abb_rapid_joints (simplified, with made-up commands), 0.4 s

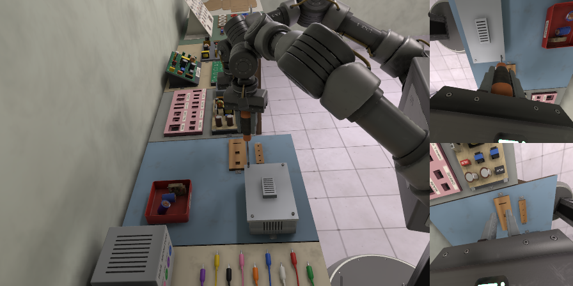R joints 120 15 -132 69 -69 39 36, 637 -249 171, 1 0 -100, -97 -25 -1, 20. L joints 129 -9 -118 72 -70 47 76, 541 -15 238, 0 0 -100, 100 -7 0, 29. Torso joints 628. Camera 360 726 782, 28 -74 -61, -95 -29 -10
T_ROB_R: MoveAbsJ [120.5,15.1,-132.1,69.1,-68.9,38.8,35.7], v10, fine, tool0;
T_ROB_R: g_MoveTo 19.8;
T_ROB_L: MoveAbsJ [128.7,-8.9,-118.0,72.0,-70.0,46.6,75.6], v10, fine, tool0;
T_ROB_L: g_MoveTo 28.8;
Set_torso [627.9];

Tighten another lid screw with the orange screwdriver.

T_ROB_R: MoveAbsJ [120.5,15.0,-132.1,69.0,-69.0,38.9,35.7], v10, fine, tool0;
T_ROB_L: MoveAbsJ [126.3,-11.7,-117.6,67.4,-71.6,46.2,128.4], v60, fine, tool0;
T_ROB_L: g_MoveTo 0.2;
